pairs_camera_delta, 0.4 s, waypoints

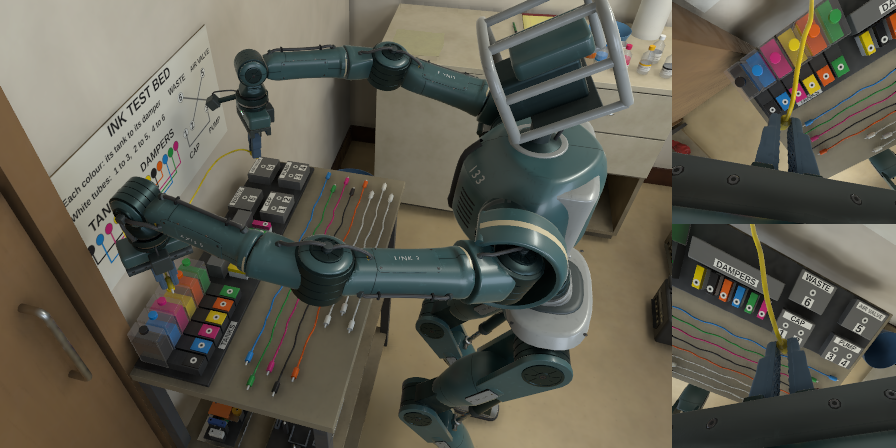R -189 -172 1244, -6 73 69, -40 -65 65, 10. L -306 101 969, -1 65 76, 88 -35 31, 10. Base. Camera 986, -3 -71 -71

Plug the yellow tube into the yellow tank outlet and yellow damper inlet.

R: position x=-64 y=+96 z=-48 rotation rx=-4.4 ry=-0.3 rz=+25.3 grip=-9 | L: position x=-39 y=-11 z=+82 rotation rx=+14.5 ry=-19.4 rz=-3.5 grip=-10 | base forward=+0 left=+0 turn_left=+0.0
